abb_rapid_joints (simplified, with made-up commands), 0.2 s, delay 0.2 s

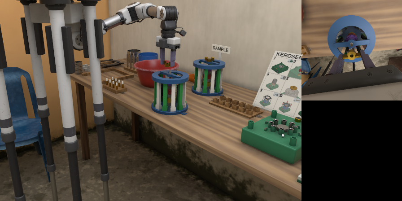R joints 35 108 84 106 71 91 -113, 232 -470 232, 0 1 -100, -50 -87 -1, 51. Torso joints 645. Base. Camera -1099 -748 558, 90 24 -35, 26 -97 0
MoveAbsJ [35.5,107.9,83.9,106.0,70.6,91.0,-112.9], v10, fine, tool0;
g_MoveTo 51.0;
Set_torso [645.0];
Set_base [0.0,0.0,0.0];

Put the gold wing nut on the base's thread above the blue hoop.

MoveAbsJ [35.0,106.6,85.2,104.7,72.1,90.2,-110.8], v100, fine, tool0;
g_MoveTo 42.4;
Set_base [-0.1,-0.2,0.0];
